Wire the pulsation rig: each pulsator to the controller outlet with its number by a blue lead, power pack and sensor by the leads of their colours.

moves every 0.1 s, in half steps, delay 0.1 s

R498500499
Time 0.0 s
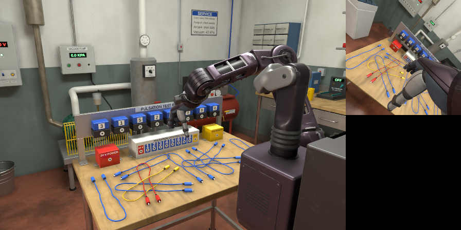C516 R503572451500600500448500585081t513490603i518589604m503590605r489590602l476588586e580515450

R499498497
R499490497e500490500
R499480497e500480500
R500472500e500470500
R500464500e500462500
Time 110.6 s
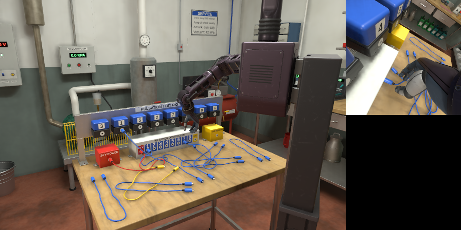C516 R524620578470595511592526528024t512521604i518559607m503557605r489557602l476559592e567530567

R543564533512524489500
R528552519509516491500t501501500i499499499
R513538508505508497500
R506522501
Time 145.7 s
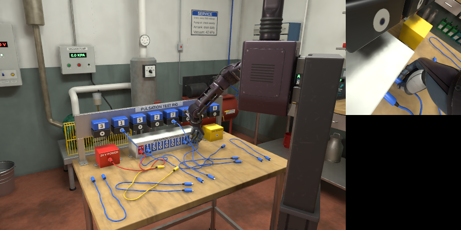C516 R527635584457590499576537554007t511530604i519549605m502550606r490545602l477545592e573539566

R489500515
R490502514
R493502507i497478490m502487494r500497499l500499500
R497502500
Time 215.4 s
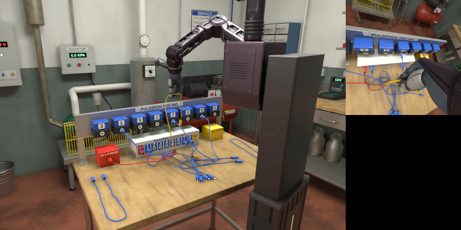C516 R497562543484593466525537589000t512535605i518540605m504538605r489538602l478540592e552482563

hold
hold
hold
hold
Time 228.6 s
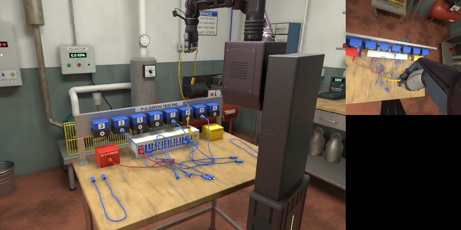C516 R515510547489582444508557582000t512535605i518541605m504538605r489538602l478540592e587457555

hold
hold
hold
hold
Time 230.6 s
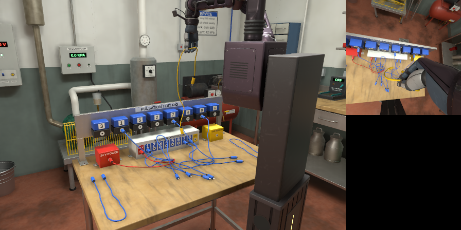C516 R515510547489582444508557582000t512535605i518541605m504538605r489538602l478540592e587457555

hold
hold
hold
hold
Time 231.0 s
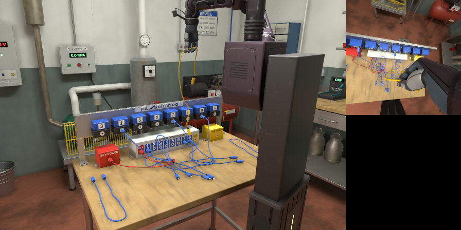C516 R515510547489582444508557582000t512535605i518541605m504538605r489538602l478540592e587457555

hold
hold
hold
hold
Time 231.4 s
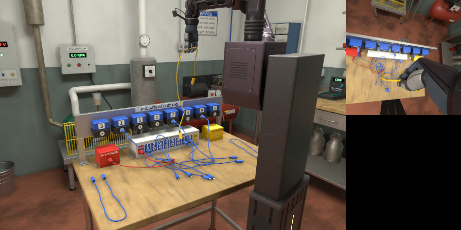C516 R515510547489582444508557582000t512535605i518541605m504538605r489538602l478540592e587457555

hold
hold
hold
hold
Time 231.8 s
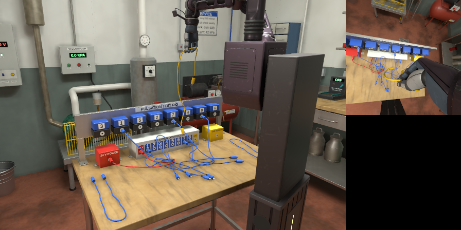C516 R515510547489582444508557582000t512535605i518541605m504538605r489538602l478540592e587457555

hold
hold
hold
hold
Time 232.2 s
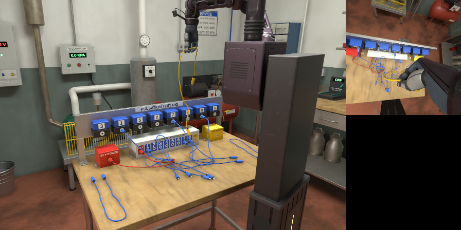C516 R515510547489582444508557582000t512535605i518541605m504538605r489538602l478540592e587457555

hold
hold
hold
hold
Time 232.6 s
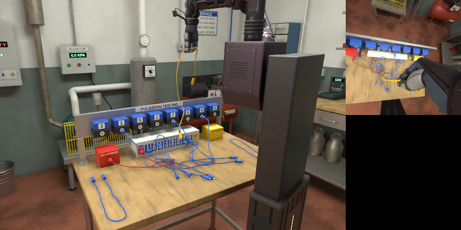C516 R515510547489582444508557582000t512535605i518541605m504538605r489538602l478540592e587457555

hold
hold
hold
hold
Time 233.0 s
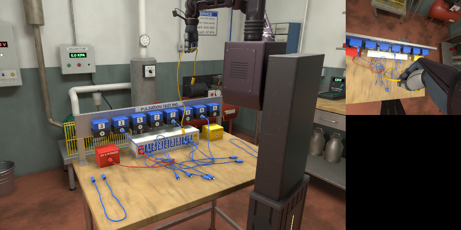C516 R515510547489582444508557582000t512535605i518541605m504538605r489538602l478540592e587457555

hold
hold
hold
hold
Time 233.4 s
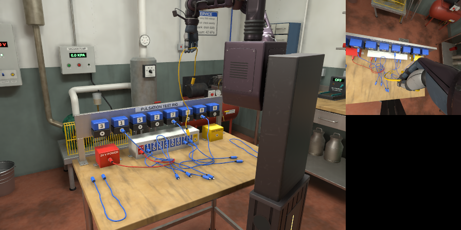C516 R515510547489582444508557582000t512535605i518541605m504538605r489538602l478540592e587457555

hold
hold
hold
hold
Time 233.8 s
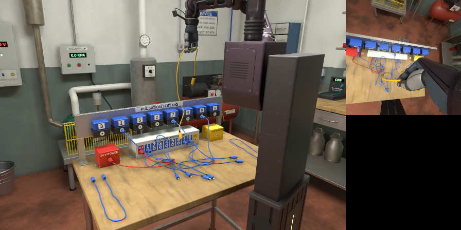C516 R515510547489582444508557582000t512535605i518541605m504538605r489538602l478540592e587457555

hold
hold
hold
hold
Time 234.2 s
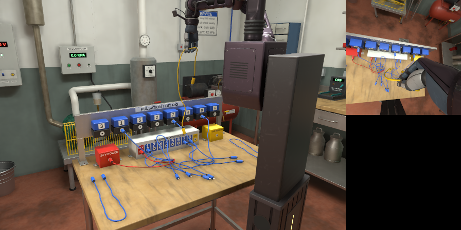C516 R515510547489582444508557582000t512535605i518541605m504538605r489538602l478540592e587457555

hold
hold
hold
hold
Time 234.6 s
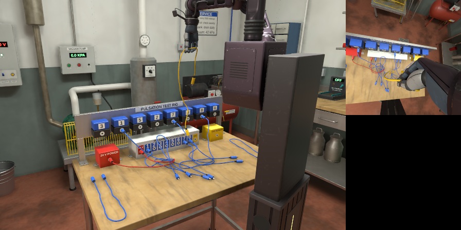C516 R515510547489582444508557582000t512535605i518541605m504538605r489538602l478540592e587457555

hold
hold
hold
hold
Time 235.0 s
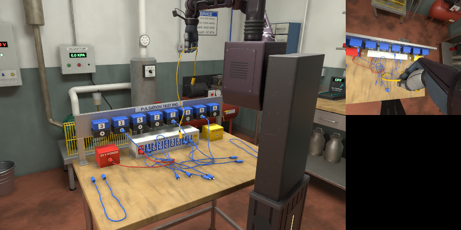C516 R515510547489582444508557582000t512535605i518541605m504538605r489538602l478540592e587457555

hold
hold
hold
hold
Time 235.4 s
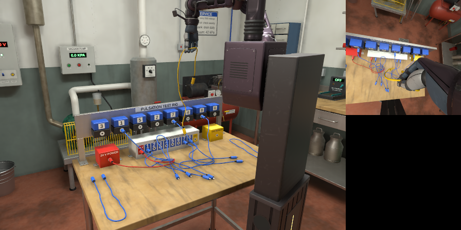C516 R515510547489582444508557582000t512535605i518541605m504538605r489538602l478540592e587457555

B499500498
B497500489
B494500475
B491500460
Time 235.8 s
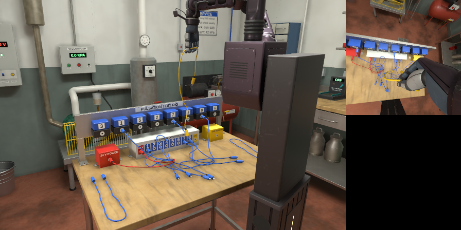C516 R518510549487582444511557581000t512535605i518541605m504538605r489538602l478540592e590457554

B487500448
B484500438
B482501430
B482501426
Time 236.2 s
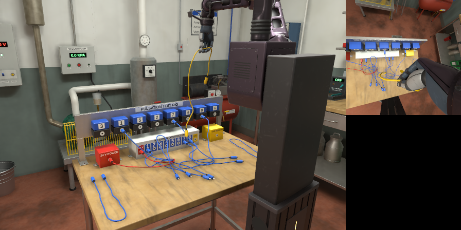C516 R542510553476582448527557578000t512535605i518541605m504538605r489538602l478540592e610457545

B482501426
B483501428
B484501434
B486500441
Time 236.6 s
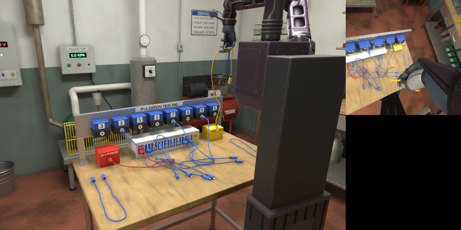C516 R562510553467582454541557571000t512535605i518541605m504538605r489538602l478540592e630457531

B488500453
B492500467
B495500482
hold
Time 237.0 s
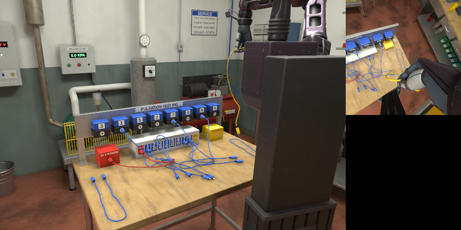C516 R574509550462582458548557567000t512535605i518541605m504538605r489538602l478540592e640457522

hold
hold
hold
hold
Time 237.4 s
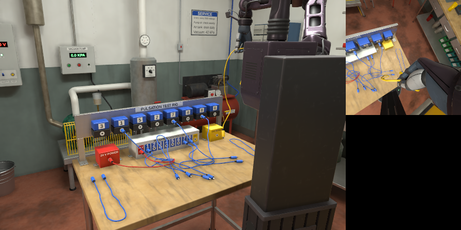C516 R574510551462582457548557566000t512535605i518541605m504538605r489538602l478540592e640457522

hold
hold
hold
R498500500
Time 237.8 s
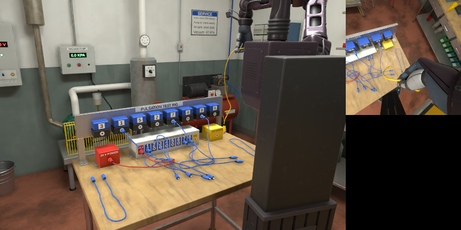C516 R574510551462582457548557566000t512535605i518541605m504538605r489538602l478540592e640457522

R500500502
R501502506
R502506511502502498500
R505508517502504498500
